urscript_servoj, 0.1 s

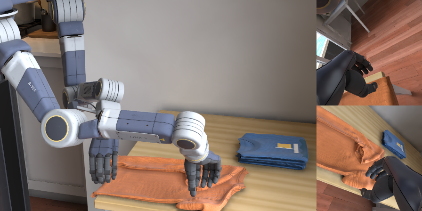R joints 18 54 -26 40 58 -88 -85, 599 -180 76, 0 0 -100, 12 99 0, 32, tips 15 23 125, 21 69 126, 4 71 125, -13 71 121, -27 73 109. L joints -54 19 8 90 18 -77 -34, 327 -168 65, 0 0 -100, -17 98 0, 30, tips 15 -24 124, 21 -69 125, 4 -69 125, -13 -70 121, -28 -72 109. Torso joints 610. Base. Camera 789 -1219 707, -25 90 -36, 96 26 -1
servoj([0.3209, 0.9427, -0.4586, 0.7063, 1.0072, -1.5312, -1.4826]) # right
rq_move(170) # right
set_thumb([0.015, 0.023, 0.125]) # right
set_index([0.021, 0.069, 0.126]) # right
set_middle([0.004, 0.071, 0.125]) # right
set_ring([-0.013, 0.071, 0.121]) # right
set_little([-0.027, 0.073, 0.109]) # right
servoj([-0.9396, 0.3249, 0.1364, 1.5677, 0.3088, -1.3425, -0.5849]) # left
rq_move(176) # left
set_thumb([0.015, -0.024, 0.124]) # left
set_index([0.021, -0.069, 0.125]) # left
set_middle([0.004, -0.069, 0.125]) # left
set_ring([-0.013, -0.070, 0.121]) # left
set_little([-0.028, -0.072, 0.109]) # left
set_torso([0.610])
set_base([0.000, 0.000, 0.0000])

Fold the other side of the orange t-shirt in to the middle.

servoj([0.2993, 0.9709, -0.4556, 0.5934, 1.0183, -1.5046, -1.5723]) # right
rq_move(187) # right
set_thumb([0.015, 0.027, 0.124]) # right
set_index([0.021, 0.067, 0.125]) # right
set_middle([0.004, 0.069, 0.125]) # right
set_ring([-0.013, 0.069, 0.121]) # right
set_little([-0.027, 0.071, 0.110]) # right
servoj([-0.9246, 0.3162, 0.1348, 1.5248, 0.3435, -1.3154, -0.6537]) # left
set_little([-0.028, -0.071, 0.109]) # left
set_base([0.000, 0.000, 0.0002])
